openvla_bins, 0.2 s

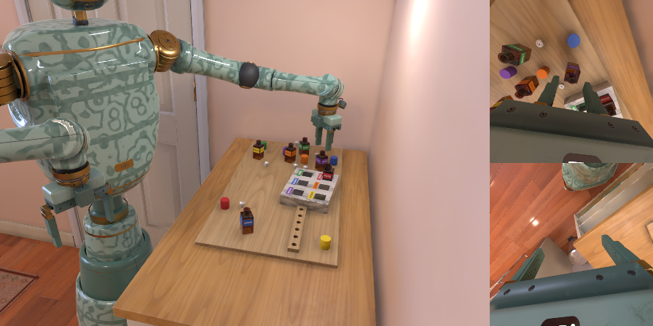R -347 141 821, 0 89 45, 66 -34 67, 110. L 281 -66 1357, -1 89 46, 46 41 -79, 46. Base. Camera 1526, 0 -89 -45

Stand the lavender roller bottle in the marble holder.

128 128 128 128 128 128 255 128 138 132 128 130 129 107 128 128 128
